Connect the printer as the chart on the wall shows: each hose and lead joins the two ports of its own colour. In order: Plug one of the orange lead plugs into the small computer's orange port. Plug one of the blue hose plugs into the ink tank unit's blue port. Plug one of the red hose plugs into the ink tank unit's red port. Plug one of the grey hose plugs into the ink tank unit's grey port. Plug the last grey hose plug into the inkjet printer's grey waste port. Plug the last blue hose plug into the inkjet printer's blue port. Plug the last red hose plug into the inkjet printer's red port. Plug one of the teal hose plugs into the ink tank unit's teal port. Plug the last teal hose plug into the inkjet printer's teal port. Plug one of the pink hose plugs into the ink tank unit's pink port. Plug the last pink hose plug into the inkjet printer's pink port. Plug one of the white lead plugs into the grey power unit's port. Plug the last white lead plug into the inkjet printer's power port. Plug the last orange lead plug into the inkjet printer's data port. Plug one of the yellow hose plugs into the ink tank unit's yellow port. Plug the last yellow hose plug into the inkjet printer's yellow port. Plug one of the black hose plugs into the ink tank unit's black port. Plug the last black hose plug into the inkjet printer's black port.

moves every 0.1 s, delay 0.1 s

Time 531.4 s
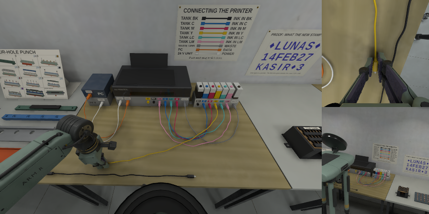C545 R440639305500600500516500401011e417566219 E500545

hold
hold
R500486502500502500500
R503469505500506500500e502483503
R511461518500517500500e498479521
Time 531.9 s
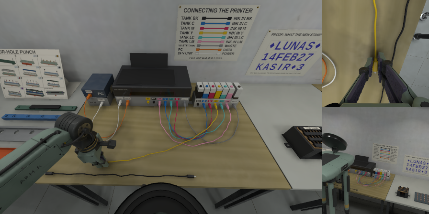C545 R441634305500600500514500401011e417565218 E500545

R519463533500527500500
R525476545499534500500
R528490547500537500500
R529496548500539499500e495503562
R527497546501539499500
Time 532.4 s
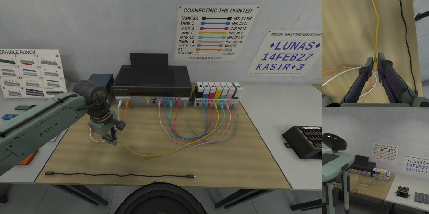C545 R452621325500600500459500409011e414559241 E500545

R526498545501538500500
R526498544501538500500
R527498546501538500500e512503555
R528498548501538500500
R530498551501536500500
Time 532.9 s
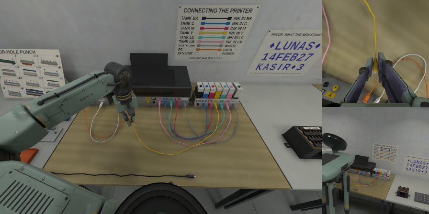C545 R467620351500600499409500459011e416562272 E500545

R530500553501532500500
R528508553501523500500e527506550
R523517548501512500500e527507543
R513522534501505501500
R504521519
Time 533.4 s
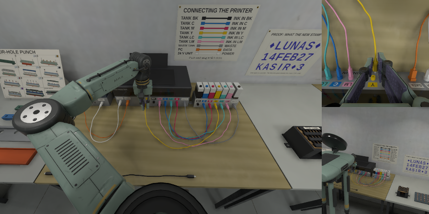C545 R481625377500600498400500501011e430566301 E500545

R500512508
hold
R499500500
hold
hold
R501499502500498499500
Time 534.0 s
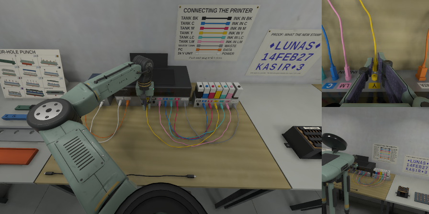C545 R481629381500600500400500502011e432569305 E500545

R502499504500497499500
R502499506
R500500506
R500500506
R500500508501500501500
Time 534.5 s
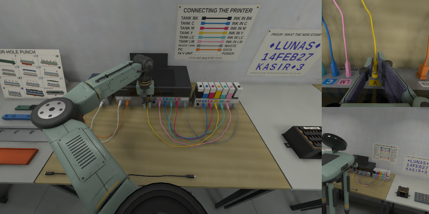C545 R482629383501600499400501499011e434569307 E500545

R500500509
R499500510
R499500509
hold
R499500502
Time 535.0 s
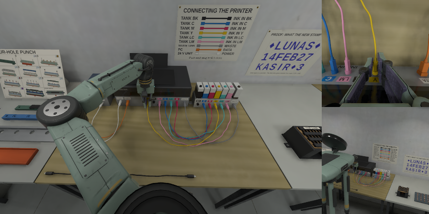C545 R482629385500600498400500500011e435570309 E500545

R499500499
hold
hold
hold
R500499501500500500511
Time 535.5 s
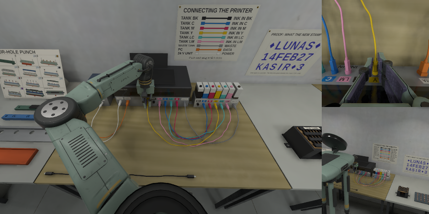C545 R482629384500600500400500500011e434570307 E500545

hold
hold
hold
hold
hold
R500490500
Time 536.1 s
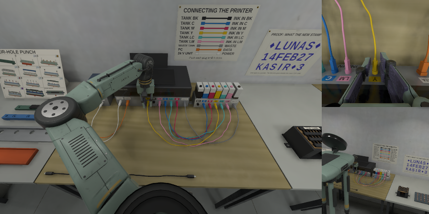C545 R482629385500600500400500500022e435570308 E500545

R500479499e500486497
R499472493
R499472486
R500481481
R500492480
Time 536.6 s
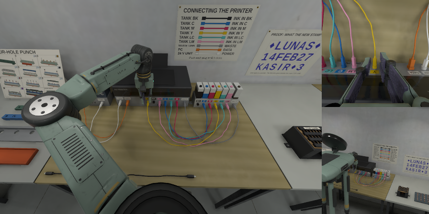C545 R482617381500600500400500500022e434564305 E500545

R500498486
hold
hold
hold
hold
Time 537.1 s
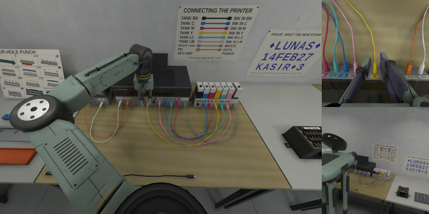C545 R482616376500600500400500500022e431563301 E500545

B499500500
B493505499
B484515498
B475524497
B469529496
B469529496
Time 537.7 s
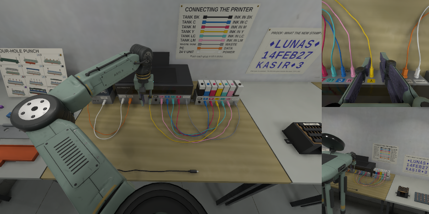C545 R482616376500600500400500500022e431563302 E500545

B474525496
B483516498
B493507499
hold
hold
